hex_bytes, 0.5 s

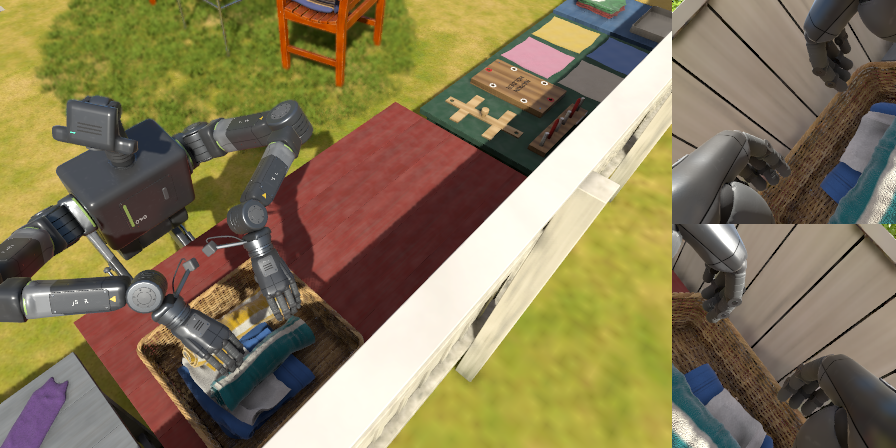R -226 949 379, 15 98 -14, 90 -19 -39, 52, tips 15 13 125, 21 80 125, 4 81 125, -12 81 122, -28 83 109. L -123 953 498, 15 98 -14, -43 19 88, 52, tips 15 -13 124, 21 -81 126, 4 -80 125, -12 -81 122, -27 -83 109. Base. Camera 1951, 1 79 61, 100 -2 0

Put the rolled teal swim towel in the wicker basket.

80B7F57EB8008008007408008008008008008008008008008008008008008008008068117E780080080075A8008008008008008008008008008008008008008008003A18087FA
